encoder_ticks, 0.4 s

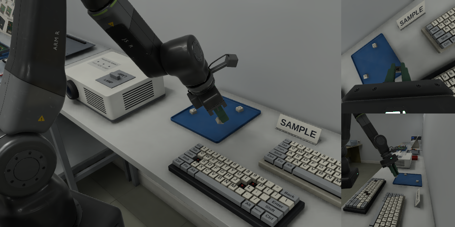R joints 19 34 113 -34 7 -118, 497 -223 80, 41 -21 -89, -71 -69 -16, 14. Torso joints 443. Camera -225 -534 573, 72 46 -52, 49 -87 -10
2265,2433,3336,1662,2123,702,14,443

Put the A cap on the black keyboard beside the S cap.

2237,2413,3370,1516,2286,1114,0,443
